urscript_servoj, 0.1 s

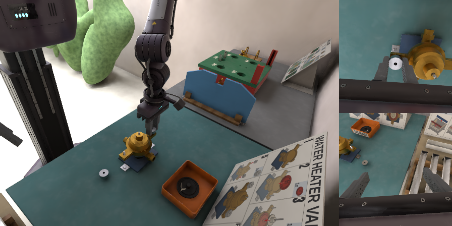R joints -22 127 -44 144 40 -18 -103, 386 -271 193, 74 30 -60, 42 -91 5, 110. L joints 103 21 -129 92 -56 10 -18, 492 118 86, 0 0 -100, 4 -100 0, 25. Torso joints 745. Base. Camera 800 -279 548, -42 68 -61, 80 59 11
servoj([-0.3868, 2.2214, -0.7673, 2.5113, 0.6903, -0.3156, -1.7951]) # right
rq_move(0) # right
servoj([1.7898, 0.3728, -2.2440, 1.6118, -0.9735, 0.1813, -0.3063]) # left
rq_move(197) # left
set_torso([0.745])
set_base([0.000, 0.000, 0.0000])

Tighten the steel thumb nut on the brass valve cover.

servoj([-0.3896, 2.2172, -0.7670, 2.5099, 0.6912, -0.3160, -1.7989]) # right
servoj([1.7903, 0.3677, -2.2469, 1.6111, -0.9725, 0.1807, -0.7828]) # left
rq_move(255) # left
set_torso([0.746])
set_base([0.000, 0.000, 0.0001])
